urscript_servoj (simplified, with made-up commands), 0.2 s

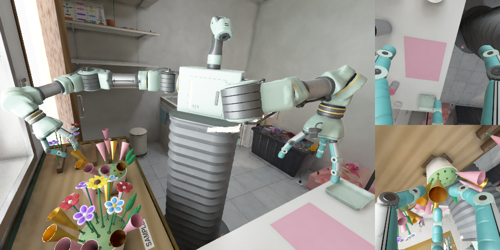R joints 89 63 -102 64 -99 123 -17, 430 -448 214, -34 46 -82, -80 31 51, 45, tips 0 -31 147, 26 15 147, -26 15 147. L joints 93 -11 72 139 31 124 97, 254 400 325, 0 0 -100, 0 -100 0, 142, tips 0 82 147, 71 -41 147, -71 -41 147. Torso joints 453. Base. Camera 837 201 591, -87 -33 -36, -38 92 8
right: servoj([1.5449, 1.0944, -1.7796, 1.1102, -1.7293, 2.1402, -0.2977])
right: rq_move(174)
right: set_thumb([0.000, -0.031, 0.147])
right: set_index([0.026, 0.015, 0.147])
right: set_middle([-0.026, 0.015, 0.147])
left: servoj([1.6305, -0.1925, 1.2578, 2.4312, 0.5333, 2.1582, 1.6894])
left: rq_move(0)
left: set_thumb([0.000, 0.082, 0.147])
left: set_index([0.071, -0.041, 0.147])
left: set_middle([-0.071, -0.041, 0.147])
set_torso([0.453])
set_base([0.000, 0.000, 0.0000])

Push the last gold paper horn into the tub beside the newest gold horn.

right: servoj([1.5558, 1.0930, -1.7842, 1.1017, -1.7351, 2.1537, -0.3075])
right: rq_move(173)
right: set_index([0.027, 0.015, 0.147])
right: set_middle([-0.027, 0.016, 0.147])
set_base([0.000, 0.000, 0.0001])
